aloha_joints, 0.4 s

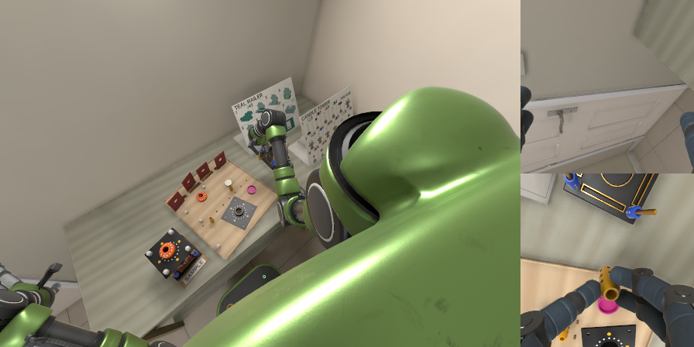R joints 28 15 98 30 -92 129, 539 -416 170, -6 -4 -100, -87 -49 7, 8, tips 0 -13 145, 12 11 146, -12 13 146. L joints 25 0 130 0 -109 -1, 524 427 301, 80 37 -47, -43 -20 -88, 126, tips 0 75 145, 12 -74 147, -12 -74 147. Torso joints 689. Base. Head -40 57. Camera 87 -45 901, 42 -34 -84, -64 -77 0
[0.441, 0.003, 2.274, 0.006, -1.895, -0.009, 1.00, 0.000, 0.075, 0.145, 0.012, -0.074, 0.147, -0.012, -0.074, 0.147, 0.497, 0.268, 1.705, 0.523, -1.599, 2.244, 0.07, 0.000, -0.013, 0.145, 0.012, 0.011, 0.146, -0.012, 0.013, 0.146, 0.689, 0.000, 0.000, 0.000, -0.690, 1.000]

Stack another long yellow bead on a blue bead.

[0.441, 0.003, 2.275, 0.006, -1.895, -0.009, 1.00, 0.000, 0.075, 0.145, 0.012, -0.074, 0.147, -0.012, -0.074, 0.147, 0.676, 0.435, 1.576, 0.603, -1.778, 2.043, 0.00, 0.000, -0.007, 0.143, 0.012, 0.007, 0.145, -0.012, 0.009, 0.145, 0.689, 0.000, 0.000, 0.000, -0.687, 0.997]
